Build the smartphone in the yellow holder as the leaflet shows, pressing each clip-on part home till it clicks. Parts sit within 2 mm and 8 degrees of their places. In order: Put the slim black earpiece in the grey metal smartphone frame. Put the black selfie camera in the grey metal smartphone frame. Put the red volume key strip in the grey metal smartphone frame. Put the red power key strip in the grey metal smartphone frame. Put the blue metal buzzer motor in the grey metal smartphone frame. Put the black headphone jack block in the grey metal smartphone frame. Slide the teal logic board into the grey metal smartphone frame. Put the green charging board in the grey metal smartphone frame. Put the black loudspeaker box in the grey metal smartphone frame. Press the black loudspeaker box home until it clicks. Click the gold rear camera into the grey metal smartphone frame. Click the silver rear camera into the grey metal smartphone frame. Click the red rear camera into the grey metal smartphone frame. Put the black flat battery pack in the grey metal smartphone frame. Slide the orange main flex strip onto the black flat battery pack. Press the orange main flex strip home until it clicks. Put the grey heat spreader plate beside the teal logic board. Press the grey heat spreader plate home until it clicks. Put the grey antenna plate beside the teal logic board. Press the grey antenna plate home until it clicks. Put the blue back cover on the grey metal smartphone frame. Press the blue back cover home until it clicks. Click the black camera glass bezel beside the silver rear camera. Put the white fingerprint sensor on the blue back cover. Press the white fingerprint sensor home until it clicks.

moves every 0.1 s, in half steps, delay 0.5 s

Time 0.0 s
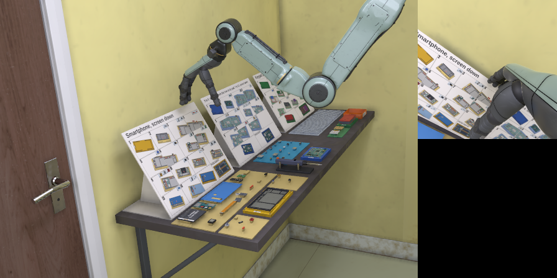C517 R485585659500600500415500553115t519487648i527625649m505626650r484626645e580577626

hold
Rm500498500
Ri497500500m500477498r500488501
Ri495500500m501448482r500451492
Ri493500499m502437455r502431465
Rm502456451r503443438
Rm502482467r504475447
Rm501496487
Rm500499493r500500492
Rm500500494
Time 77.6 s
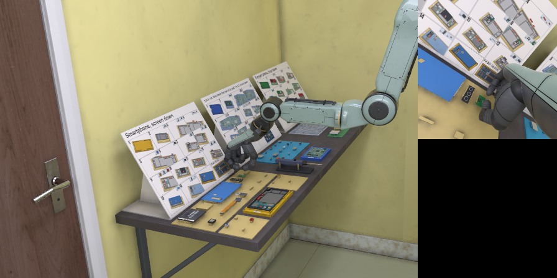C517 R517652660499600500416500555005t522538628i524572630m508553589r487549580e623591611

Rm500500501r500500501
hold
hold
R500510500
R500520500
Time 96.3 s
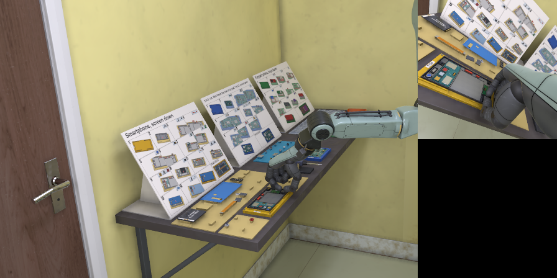C517 R547656615499600500423499564000t522544628i524569630m508553589r487548580e659594600

R502506499
R500498500i500498500m500500496r500500496
R500492500t500496503i499503503m500500503r500500504
R500490500m500500503
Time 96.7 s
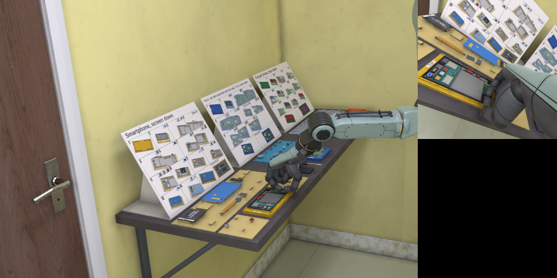C517 R547656615499600500423499564000t522545627i524569630m508553589r487548580e659594600

R500490500t500498501i499502501r500500504
Rm500500502
R500498500
hold
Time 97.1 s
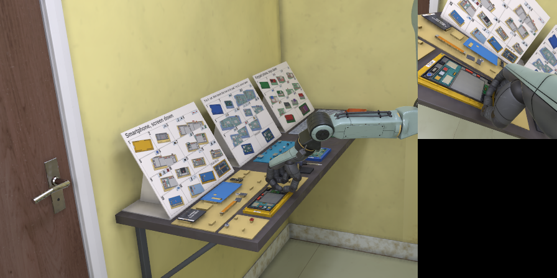C517 R547656615500600500423500564000t522547627i525566629m508553585r487548575e659594600

hold
R501490504500496500500t500498500i500501500
R500480508500490500500
R499482517500478500500i500501500
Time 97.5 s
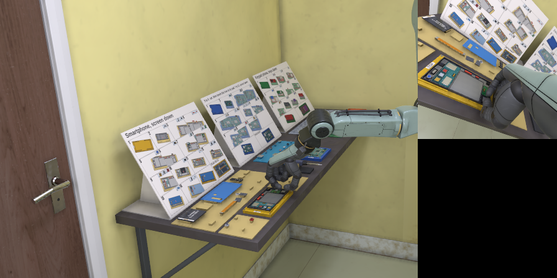C517 R547654615500600500423500564000t522544629i524569631m508553588r487548580e659594600

R499488525500468500500
R502492529500464500500
R502494529500464500500
R500496529500464500500
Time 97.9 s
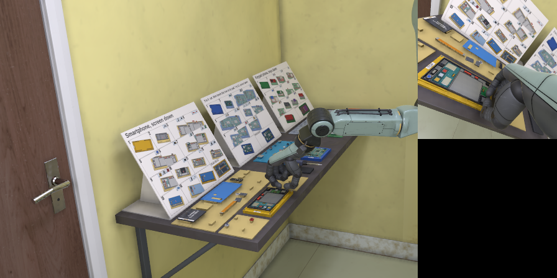C517 R547653615500600500422500562000t522543628i524570631m508553589r487548580e660594600

R500496529500464500500
R500498529500464500500
R500498529500462500500
R500498529500462500500
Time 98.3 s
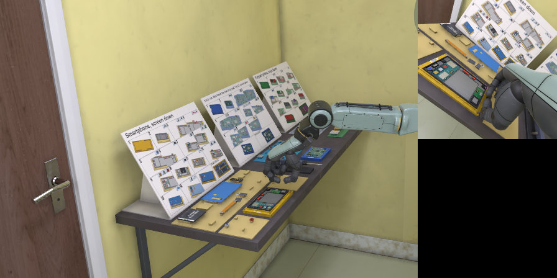C517 R547650620500600500409500542000t522542628i524570631m508553590r487548580e661594598

R502498529500464500500
R500498529500464500500
R500500529499464498500
R500500529499464498500
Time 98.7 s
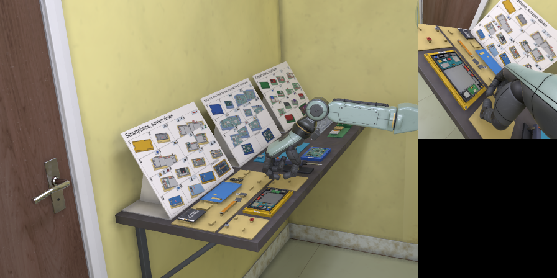C517 R547649627500600500401500515000t522542628i524570631m508553590r487548580e659594596

R500500529500464500500
R500500527500464500500
R500500527499464498500
R500500529499462498500
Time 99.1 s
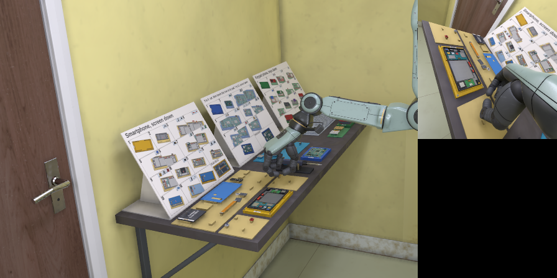C517 R548649633500600500401500487000t522542628i524570631m508553590r487548580e652595598

R500502529499462498500
R500502529499464498500
R500502529499464498500
R500502529500464500500
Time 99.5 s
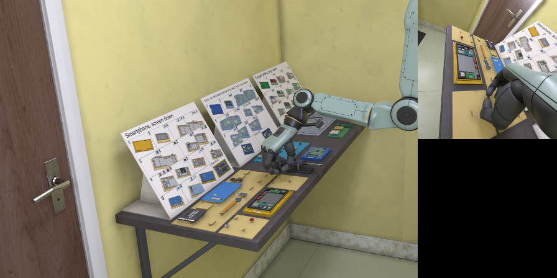C517 R548649640500600500410500457000t522542628i524570631m508553590r487548580e641594606

R500504527500466500500
R501506523499470498500
R499508519499476498500
R499504511500486500500
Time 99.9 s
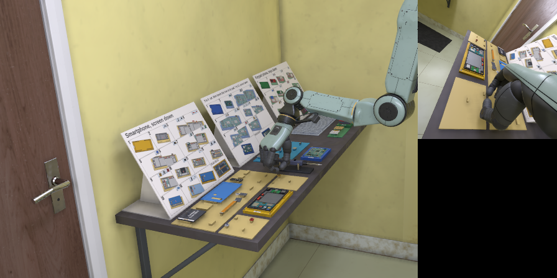C517 R548649646501600500424500435000t522542628i524570631m508553590r487548580e634593612

R501500504500496500500
R502500499
hold
hold
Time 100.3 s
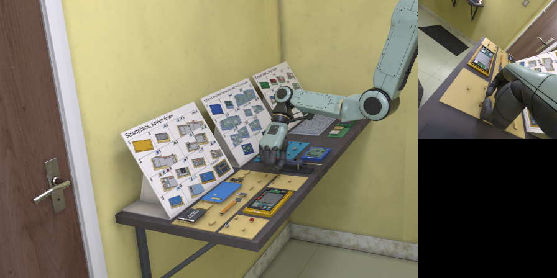C517 R548651651501600500442500418000t522542628i524570631m508553590r487548580e625590621

hold
R500510500
R499520498
R501520498
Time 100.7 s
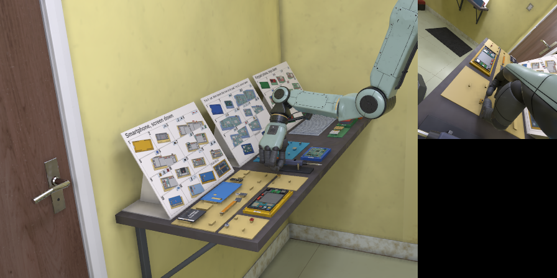C517 R548651652501600499445500416000t522542628i524570631m508553590r487548580e623589623

R500514500
R500510500
R500506500
R500504500
